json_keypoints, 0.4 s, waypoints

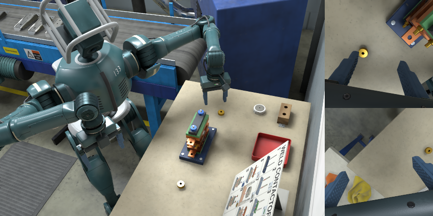R 385 -158 277, 0 0 -100, 0 100 0, 110. L 328 366 134, 0 0 -100, -50 -87 0, 68. Base. Camera 1063 -327 1076, -62 37 -69, 59 80 -11
{"right": {"points": [385.4, -157.7, 396.5, 385.4, -222.7, 276.6, 385.3, -92.7, 276.5]}, "left": {"points": [328.0, 365.8, 253.9, 306.1, 327.7, 134.0, 350.0, 403.5, 133.8]}, "base": [0.0, 0.0, 0.000]}

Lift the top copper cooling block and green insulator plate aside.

{"right": {"points": [385.4, -157.9, 396.5, 385.5, -222.8, 276.5, 385.4, -92.8, 276.6]}, "left": {"points": [359.8, 272.2, 308.0, 321.8, 249.2, 188.2, 397.2, 293.8, 187.8]}, "base": [-0.1, 0.0, 0.000]}
